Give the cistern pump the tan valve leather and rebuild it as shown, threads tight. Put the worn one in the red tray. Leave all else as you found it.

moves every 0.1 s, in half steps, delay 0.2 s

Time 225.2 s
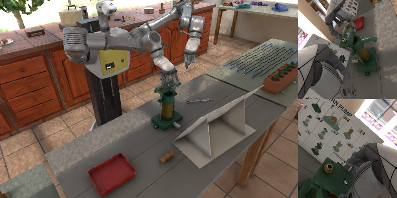C535 R521633472500600500564500423052t513517634i526584635m507585635r488547560e418572464 L552629518500600500534500594011t515469634i517430636m507453580r489456571e558573628

R462474427t502536490e457504483
R460488421t502536490e454508481
R460500421500502500500t502536490e458516479
R460512423t502536490e462524477
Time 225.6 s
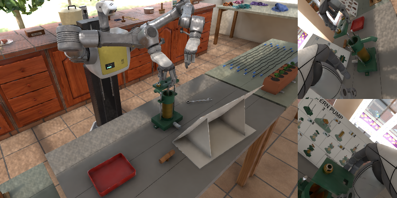C535 R517626463500600500564500423052t513517634i526584635m507585635r488547560e411570463 L552629518500600500534500594011t515469634i517430636m507453580r489456571e558573628

R465532431t502536490e466530477
R469550440t502536490e474536476
R477568456t502536490e484542477
R481576467t502536490e490544479
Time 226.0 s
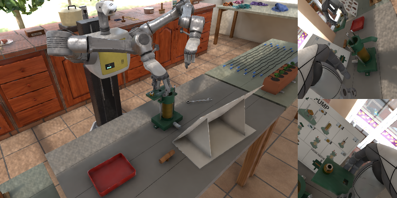C535 R509630447500600500564500423052t513517634i526584635m507585635r488547560e402574458 L552629518500600500534500594011t515469634i517430636m507453580r489456571e558573628

R484580473t502536490e496546480
R484578475500502498500t502536490e497544482
R484580475t502536490e499548482
R484580475t502536490e501550484
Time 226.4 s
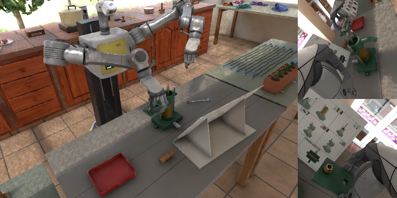C535 R505646438500600500564500423052t513517634i526584635m507585635r488547560e399583454 L552629518500600500534500594011t515469634i517430636m507453580r489456571e558573628

R486580477t502536491m499481495e501552484
R486582477t502536491e503552486
R486582477t502536490e503550488
R486582479t502536490
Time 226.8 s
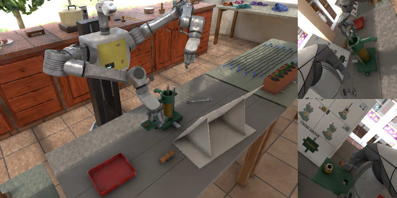C535 R503664433500600500563500422052t513517634i526584635m507585635r488547560e398593450 L552629518500600500534500594011t515469634i517430636m507453580r489456571e558573629

R487580483t502536490
R489574487t502536490
R493556492t502536490
R498534498t502536490
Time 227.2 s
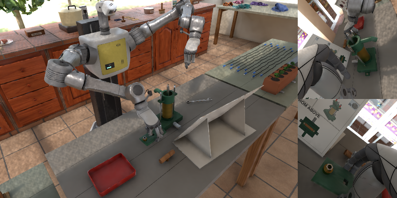C535 R500682428500600500563500422052t513517634i526584635m507585636r488547560e398603448 L552629518500600500534500594011t515469634i517430636m507453580r489456571e558573629

R498512502t502536490
Rt502536490
Rt502536490
Rt502536490
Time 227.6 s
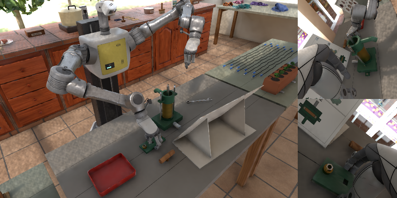C535 R500691427500600500563500422052t513517634i526584635m507585635r488547560e398610447 L552629518500600500534500594011t515469634i517430636m507453580r489456571e558573629

Rt502536490
Rt502536490
R500494502t502536490
Rt502536490
Rt502536490i498481497
Rt502536490
Rt502536490
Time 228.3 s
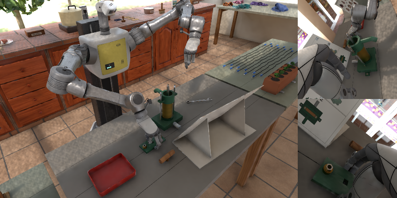C535 R500691427500600500563500422052t513516634i526584635m507585636r488547560e398610447 L552629518500600500534500594011t515469634i517430636m507453580r489456571e558573628

Rt502536490
Rt502536490
R498498502t501519497i499490499m500490498
R498498502500498500500t500499500i500499500m500499500e508496501
Ri500501500m500501500
R498498502500500500500i500501500
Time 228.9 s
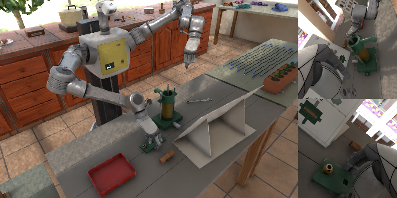C535 R500691427500600500563499422053t513516634i526584636m507585636r488547560e398610447 L552629518500600500534500594011t515469634i517430636m507453580r489456571e558573628

R498484502t500501500i500501500m500501500
R498460502i500501500m500501500
R503432512500496500500t499496500i500505500m500505500
R510414527500490500500t499493500i500508500m500508500r500498505
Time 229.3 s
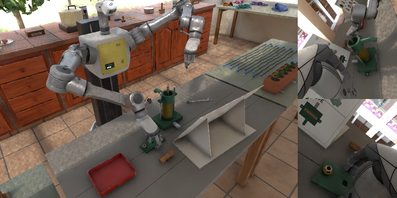C535 R500689427500600500563499423056t513514634i526586636m507586636r488547560e398609447 L552629518500600500534500594011t515469634i517430636m507453580r489456571e558573628

R517406545500484502500t499492500i500510500m500510500r500499505e505442512
R522406554500478502500t499492500i500510500m500510500r501499506e511438515
R527406558500476500500t499491500i500510500m500510500r501499506e513440517
R527408560502474500500i500507500m500508500
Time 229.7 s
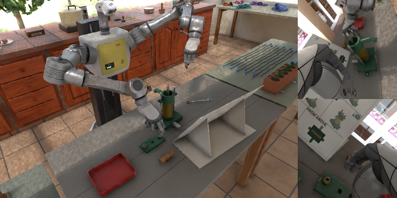C535 R503672434500600499570499428072t511507634i526595636m507596636r489545565e397599449 L552629518500600500534500594011t515469634i517430636m507453580r489456571e558573628

R527410562502474500500m500504499r500498504
R527410564500474500500m500500499r500499502
R527412564500474500500m500499500
R527410564500474502500i499499499
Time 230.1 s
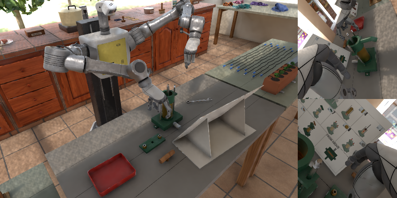C535 R509654446501600500582499442089t510499634i526604636m507604635r489544571e399588452 L552629518500600500534500594011t515469634i517430636m507453580r489456571e558573628

R529416568500472502500e526454524
R532424574500470500500e530458526
R532454576502470500500
R529498570502472500500
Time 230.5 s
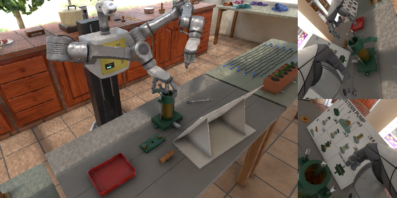C535 R515636460500600499591500459088t510499634i525602635m507603636r489543571e403578456 L552629518500600500534500594011t515469634i517430636m507453580r489456571e558573628

R520540549502480500500
R508570521500490498500
R498576504
R496564500e511534489
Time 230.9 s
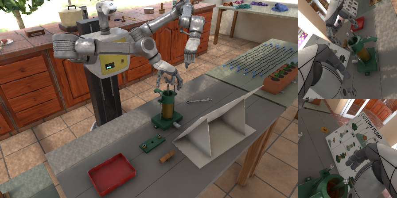C535 R521638472500600500597500475088t510499634i525603635m507603636r489543571e409577458 L552629518500600500534500594011t515469634i517430636m507453580r489456571e558573628

R496540502
R496516502
hold
hold
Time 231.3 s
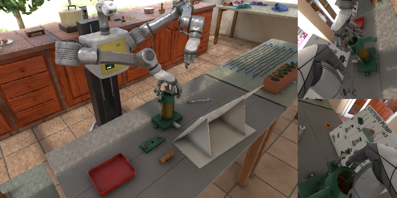C535 R521650472500600500597500476088t510499634i525603635m507603636r489543571e410583456 L552629518500600500534500594011t515469634i517430636m507453580r489456571e558573628

hold
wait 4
R496500498500498502500t500502500i500495501m500497500
R496502498502498502500t501503500i500493501m500495500
hold
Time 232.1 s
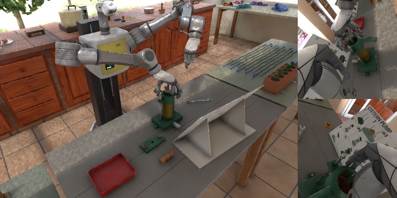C535 R521650472500600500597500476088t510499634i525603635m507603636r489543571e410584456 L552629518500600500534500594011t515469634i517430636m507453580r489456571e558573628

R498498500500502500500t501503500m500495500
Rt501503500i500497500m500495500
R496498500500498500500t501503500m500495500
R496498500500498500500t501503500m500495500
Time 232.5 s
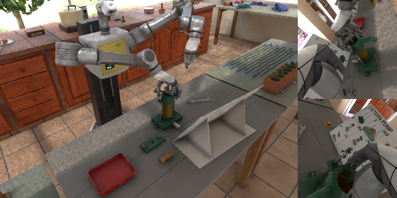C535 R521650472499600500597501476078t511503634i525596636m507597636r489543571e410584456 L552629518500600500534500594011t515469634i517430636m507453580r489456571e558573628

R496498500500502500500t501503500i500497500m500495500
R498498502500502500500t501504500m500495500
R498498502500498500500t501504500i500497500m500500499
Rt500499500i500497500
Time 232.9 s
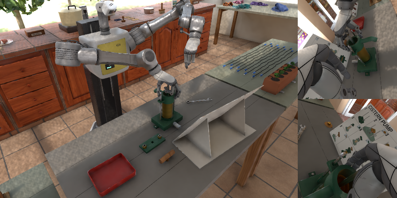C535 R521650471499600501597501476070t511507634i525593636m507592636r489543571e410584456 L552629518500600500534500594011t515469634i517430636m507453580r489456571e558573628

R496498500500502498500t500501500i500501500m500499500
R496498500500502498500t501514499i500495499m500492499r500500499
R496500500500498500500t502528497i499488499m500486498r500500497
R498500500500500500500t503537494i499482498m499481496
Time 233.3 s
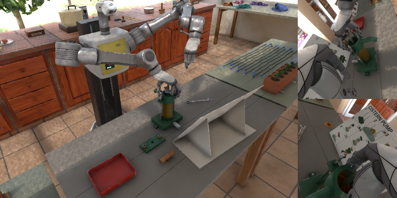C535 R521650472500600500597500476069t511507634i525592636m507592635r489543571e410584456 L552629518500600500534500594011t515469634i517430636m507453580r489456571e558573628

R498498500500502500500t502536494r500500497
R498498500500500500500t503538493i499481498m499479496r500500497
R498498500500498500500t503538493r500500497
Rt503538493r500500497
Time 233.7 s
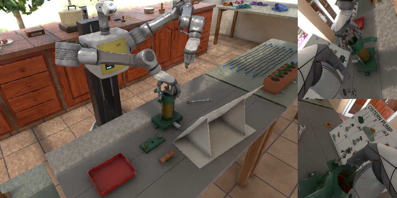C535 R521650472500600501597500476064t512510634i526590635m506590635r489543568e410584456 L552629518500600500534500594011t515469634i517430636m507453580r489456571e558573628

Rt503538493r500501497
R496496500t503538493r500501497
R496492500t503538492r500501497
R498482502t503538492r500501498
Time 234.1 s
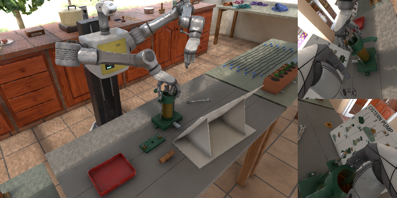C535 R521650471500600500597500476064t512510634i526589636m506590635r489544564e410584456 L552629518500600500534500594011t515469634i517430636m507453580r489456571e558573628

R498468502t502538492m501480495
R496452502t502538492r500501499
R496440500t502538492r499502499
R498432502500500500500t502538492
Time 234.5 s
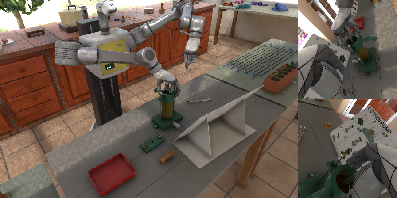C535 R521647471500600501597501476064t512510634i527590636m507590635r489545561e410583456 L552629518500600500534500594011t515469634i517430636m507453580r489456571e558573628

R498428500t502538492i497481497e501466516
R496424500t502538492e497464516
R494420500t503538492e497466516
R477420492t503538492e483470511
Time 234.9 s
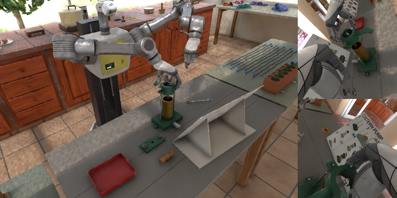C535 R521635471500600500597500476064t512510634i527589636m507590635r488547560e409577458 L552629518500600500534500594011t515469634i517430636m507453580r489456571e558573628

R457428483502500500500t503538493e462476503
R427456469504500500500t503538493e433492491
R405492459506500502500t503538493e412510481
R398528454508500501500t503538492e406526477
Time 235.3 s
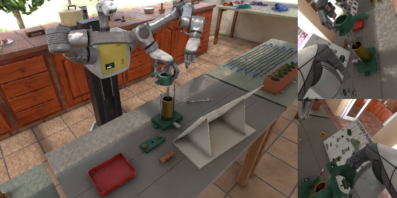C535 R516620469500600501597500476064t512510634i527589635m507590635r488547560e403570461 L553629518500600500534501594011t515469634i517430636m507453580r489456571e558573628

R404548457508500501500t503539492i496482498m500481496e412532481
R423574468t503539492e432542481
R442590478504500502500t503539493e452546482
R457602483t503538492e469546482
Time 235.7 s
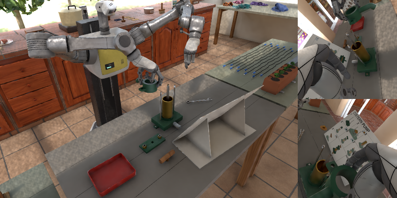C535 R496627461501600505597501476064t512509634i526589636m507589635r488547560e384574457 L552629518500600500534500594011t515469634i517430636m507453580r489456571e558573628

R461604485504500502500t503538492e475550482
R463604487t503538492e481550483
R463604487t503538492e481554483
R463604487502500500500t503538492e481556485
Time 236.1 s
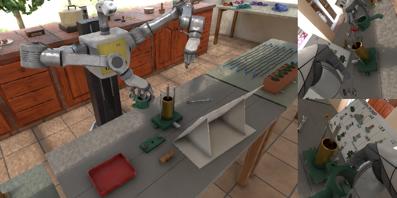C535 R487649457500600507597502477064t512510634i526589636m507590635r488547560e375584453 L552629518500600500534500594011t515469634i517430636m507453580r489456571e558573628

R463604487504500500500t503538492e485556487
R465598489t503538492e487556489
R471590490t503538492e489556489
R482568495t503538492e499542492
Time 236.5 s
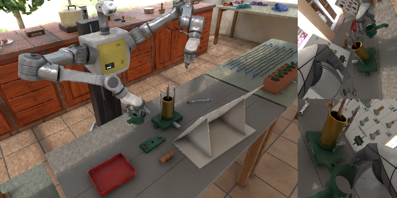C535 R480672454500600509597502477064t512510634i526590636m507590635r488547560e370595451 L552629518500600500534500594011t515469634i517430636m507453580r489456571e558573628

R492542501t503538492e506528494
R498516504t503538492e512512497
Rt503538492e510502499
Rt503538492
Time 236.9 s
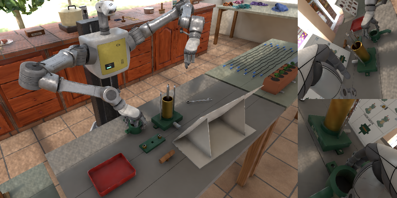C535 R477685453500600509597502477064t512510634i526590636m507590635r488547560e368605449 L552629518500600500534500594011t515469634i517430636m507453580r489456571e558573628

Rt503538492
R498500502t502529496i498486499m501485497 L496498498500498500500t500502501i500498500
Rt500510500i499495500m500495500 L482496479500484500500t499504500i499497500e494480476
Rt500499500i500501500m500501500 L469494456500470500500i500497500e487466459
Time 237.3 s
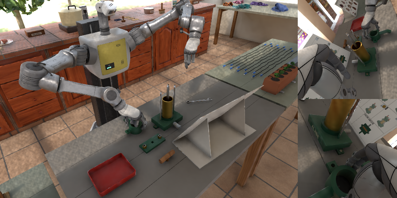C535 R477686453500600509597502477064t512510634i526590636m507590635r488547560e368605449 L552629518500600500533500594011t515469634i517429636m507453580r489456571e558573628

R498498502 L458492443500462500500e480458447
R498494500i500501500m500501500 L455494439500460498500e477458440
R498474502t500500499i500501500m500501500 L455494439500460498500e473456434
R498448502t500498500i500503500m500503500 L455492439498460498500e469458430
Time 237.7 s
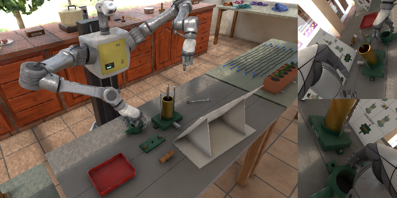C535 R477686453500600509597502477068t511507634i526591636m506591635r488547560e368605449 L546628509499600500513500599017t515472634i517427636m507453580r489456571e555567622

R496422500498494500500t499494500i499507500m500507500r500498503 L455492439498460498500e466462426
R492406497498486500500t499493500i499509500m500509500r501497507 L455492439498460500500e464466423
R488396495496480500500t499493500i500510500m500510500r501497507 L457494439498458500500
R485394491494476500500m500506500r500499507 L457494439498458498500
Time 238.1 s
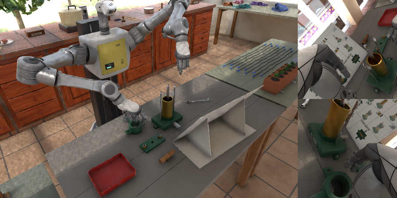C535 R476674452500600508598502479077t511503634i526597636m506597636r489546562e367599450 L537627496500600501485499599017t515473634i517426636m507453580r489456571e549558609

R485392489494474500500t500498500i500502500m500502500 L457494437498460498500
R485392491494472500500r500500503 L455494439498460498500e445480412
R483392493496472500500t500501500 L457496439498458498500e439482410
R483394493496472500500 L460500443500460498500e439490412
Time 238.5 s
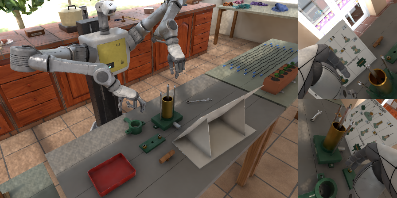C535 R473653450500600504600500496090t510498634i526604636m506604636r489544570e362587455 L529627483499600500457499590017t515473634i517426636m507453580r489456571e540553593

R487404493496476500500 L469524458500472500500e458504427
R492424495496480500500 L482548477500484500500
R496454498498488500500 L496556494
R500482502 L500550502
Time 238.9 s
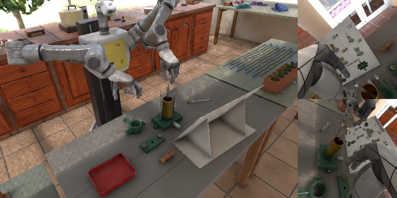C535 R470633448500600501599500514089t510499634i526604636m506604636r489544571e360582458 L521630472500600501436499577017t515473634i517426636m507453580r489456571e529550577

L498530504498500500500
hold
hold
hold
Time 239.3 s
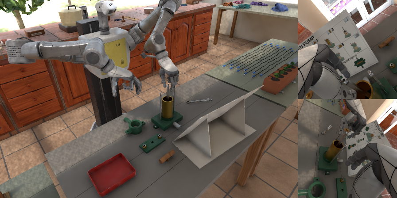C535 R470629448500600501598500518089t510499634i526604636m506604636r489544571e360581458 L521638472500600500435500576017t515473634i517426636m507453580r489456571e529554572

L502498502
hold
R502498504
R502498504
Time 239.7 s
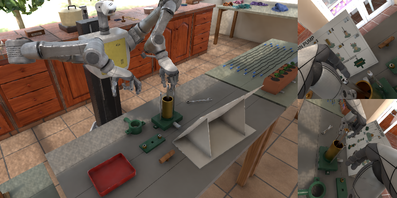C535 R470629448500600501598500518089t510499634i526604636m506604636r489544571e360581458 L521638471500600500435500576017t515473634i517426636m507453580r489456571e529554572

R502498504
hold
R500498504
hold
L500498504t500497500i499503500
L504496506500498498500t501496500i500505500
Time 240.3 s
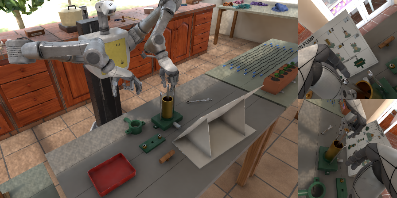C535 R470629448500600501598500518089t510499634i526604636m506604636r489544571e360581458 L521638471500600500435500576017t515473634i517426636m507453580r489456571e529554572

L506496506500500498500t501496500i500506500
Lt501496501i501506500
L500498504500502500500i500506500
Lt500496500i500506500
Lt501494500i500506500
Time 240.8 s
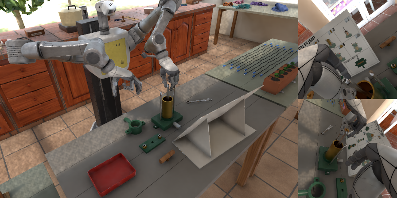C535 R470629448500600501598500518089t510499634i526604636m506604636r489544571e360581458 L522638472500600500435500576009t515468634i517432636m507453580r489456571e529554572

Lt501494500i501506500
Lt501495500i501506500
Lt500495498i501507498
L500500504498498500500t502482493i504519491m500500498r500500497
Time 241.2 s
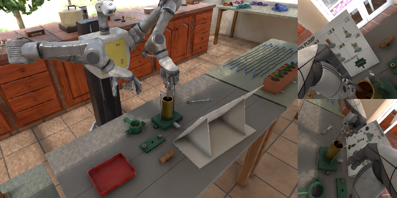C535 R470629448500600501598500518089t510499634i526604636m506604636r489544571e360581458 L521638472501600500435500576001t516463635i517439636m507453580r489456571e529554572

L500500504498500500500t503470486i506530483m500500496
L500498502500502500500t504465483i506533481r500500497
R500498504 Lt504466484m500500497r500500497
Lt504467484m500500497r500500497
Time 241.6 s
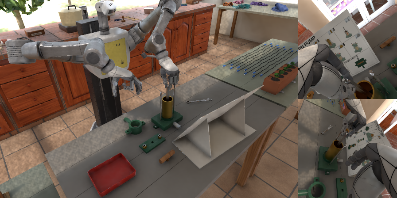C535 R470629448500600501598500518089t510499634i526604636m506604636r489544571e360581458 L522638472501600500435501576000t517461634i520441635m507453578r489456569e530554573

L500492504t504467484m500500497r500500497
L500484504t504467484m500500497r500500497
L500468504t504467484m500500497r500499497e490488505
L500450504t504467484m500500497r500499497e487482509
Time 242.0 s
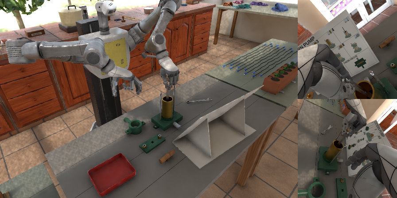C535 R470629448500600501598500518089t510499634i526604636m506604636r489544571e360581458 L522638472500600500436500577000t517461634i518442635m507453574r489456566e530554572

L498430504t504467484m500500497r500499497e485478513
L498416504t504467484m500500497e485478515
L500408504t504467484m500499498r500499499e485478515
L500406504t504467484m500499498r499498499e485480513
